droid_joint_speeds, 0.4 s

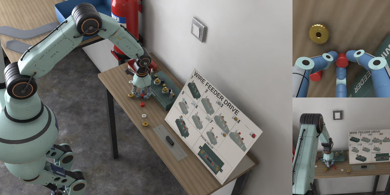R joints 6 41 96 1 35 -5, 507 -54 17, 0 0 -100, 100 -3 0, 18, tips 0 -15 148, 15 9 148, -16 9 148. Torso joints 269. Base. Camera -75 -1178 1361, 32 60 -73, 88 -47 1

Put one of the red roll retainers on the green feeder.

[0.00, -0.03, 0.01, 0.00, 0.02, 0.00, 0.99, 0.000, 0.030, -0.018, -0.036, -0.020, -0.023, 0.034, -0.020, -0.021, 0.000, 0.000, 0.000, 0.000]
